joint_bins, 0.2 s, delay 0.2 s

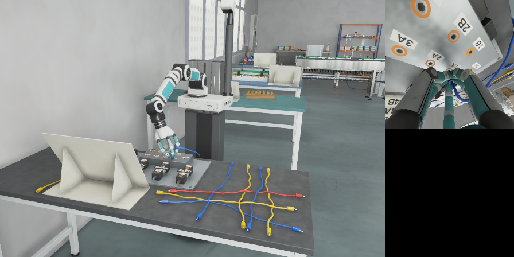R joints -6 67 49 28 61 -91, 793 180 892, 6 41 -91, 9 91 41, 10, tips 0 -7 143, 9 -2 146, 10 12 145, -12 12 146, -10 -3 146. Torso joints 698. Base. Camera 2167 920 1499, -87 -39 -29, -41 91 1

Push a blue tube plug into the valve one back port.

128 128 128 128 128 128 18 128 128 128 128 128 128 128 128 128 128 128 128 128 128 128 128 128 128 128
